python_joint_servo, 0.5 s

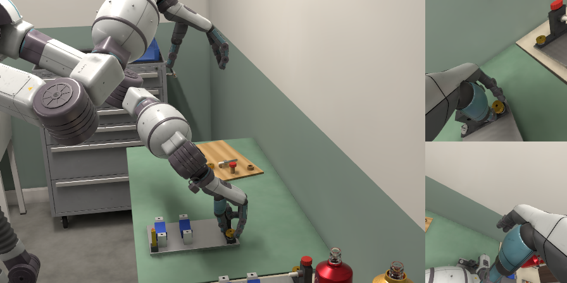R joints 88 37 -50 110 54 -105 54, 700 -123 523, 0 0 -100, 100 0 0, 119, tips 21 -14 152, 30 130 154, 6 130 155. L joints 77 -3 -90 59 30 -71 83, 787 -227 52, 0 1 -100, -99 -15 0, 0, tips 4 -44 153, 40 -72 156, 9 -56 87. Torso joints 545. Camera 699 -1644 892, 3 93 -37, 100 -3 -2
right.servo_j([1.544, 0.644, -0.879, 1.914, 0.947, -1.826, 0.944])
right.gripper.move(0.119)
right.move_thumb(0.021, -0.014, 0.152)
right.move_index(0.030, 0.130, 0.154)
right.move_middle(0.006, 0.130, 0.155)
left.servo_j([1.346, -0.060, -1.574, 1.023, 0.523, -1.241, 1.448])
left.gripper.move(0.000)
left.move_thumb(0.004, -0.044, 0.153)
left.move_index(0.040, -0.072, 0.156)
left.move_middle(0.009, -0.056, 0.087)
torso.move(0.545)

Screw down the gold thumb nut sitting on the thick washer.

left.gripper.move(0.017)
left.move_thumb(0.021, -0.031, 0.153)
left.move_index(0.024, -0.083, 0.156)
